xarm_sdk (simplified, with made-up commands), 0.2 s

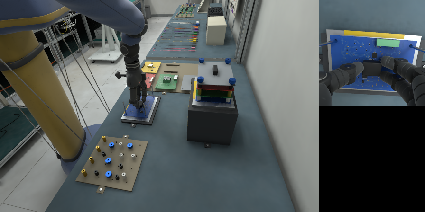R 503 -353 41, -1 0 -100, 30 96 0, 30, tips 0 -27 176, 15 26 178, -15 26 178. Base. Camera 570 -1029 538, 3 78 -62, 99 -10 -7
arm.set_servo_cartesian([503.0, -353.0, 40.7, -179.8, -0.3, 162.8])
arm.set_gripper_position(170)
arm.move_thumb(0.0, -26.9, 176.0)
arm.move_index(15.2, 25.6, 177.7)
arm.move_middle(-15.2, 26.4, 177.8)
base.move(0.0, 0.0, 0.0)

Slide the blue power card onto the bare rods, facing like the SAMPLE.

arm.set_servo_cartesian([502.7, -352.6, 38.8, -179.9, -0.2, 162.8])
arm.set_gripper_position(179)
arm.move_thumb(0.0, -28.6, 176.2)
arm.move_index(15.2, 27.2, 177.8)
arm.move_middle(-15.2, 28.0, 177.8)
